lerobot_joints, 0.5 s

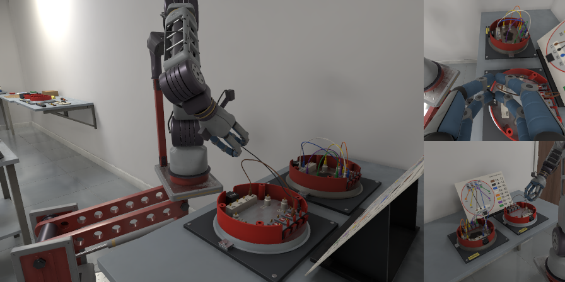R joints 106 13 112 33 86 -50, 343 -382 192, 64 26 -73, 37 -93 -1, 0, tips 18 -7 146, 18 8 146, -18 6 146, -18 -8 147. Torso joints 285. Base. Camera 23 -1037 414, 34 90 -27, 93 -36 -2
{"j1.pos": 106.5, "j2.pos": 13.3, "j3.pos": 111.9, "j4.pos": 32.5, "j5.pos": 86.1, "j6.pos": -49.7, "grip.pos": 0, "thumb_x.pos": 18.1, "thumb_y.pos": -7.0, "thumb_z.pos": 146.4, "index_x.pos": 18.4, "index_y.pos": 8.4, "index_z.pos": 146.2, "middle_x.pos": -18.4, "middle_y.pos": 6.1, "middle_z.pos": 146.2, "ring_x.pos": -18.4, "ring_y.pos": -8.4, "ring_z.pos": 146.6, "t1.pos": 285.1, "forward.pos": 0.0, "left.pos": 0.0, "turn_left.pos": 0.0}

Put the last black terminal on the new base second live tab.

{"j1.pos": 108.5, "j2.pos": 16.9, "j3.pos": 111.9, "j4.pos": 31.1, "j5.pos": 83.9, "j6.pos": -52.7, "grip.pos": 0, "thumb_x.pos": 18.1, "thumb_y.pos": -7.6, "thumb_z.pos": 146.6, "index_x.pos": 18.4, "index_y.pos": 8.2, "index_z.pos": 146.2, "middle_x.pos": -18.4, "middle_y.pos": -45.3, "middle_z.pos": 93.8, "ring_x.pos": -18.4, "ring_y.pos": 44.6, "ring_z.pos": 94.2, "t1.pos": 285.1, "forward.pos": 0.0, "left.pos": 0.0, "turn_left.pos": 0.0}
